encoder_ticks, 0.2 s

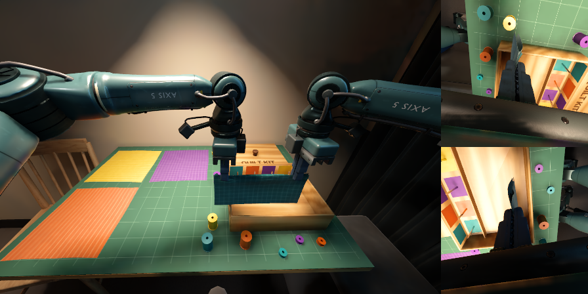R joints 116 50 -98 110 -71 95 145, 410 -206 997, 0 0 -100, -100 -9 0, 2. L joints 113 12 -95 91 -67 90 164, 410 -16 998, -1 0 -100, 100 -8 -1, 2. Torso joints 306. Base. Head -1 31. Camera 119 -1 1257, 86 -1 -52, -2 -100 0
3363,2620,932,3305,1243,3131,3693,2,3334,2183,970,3087,1285,3072,3915,2,306,0,0,2048,2038,2401

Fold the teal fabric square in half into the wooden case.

3365,2680,931,3316,1231,3153,3640,0,3331,2119,974,3038,1287,3069,3919,3,306,0,0,2048,2038,2401
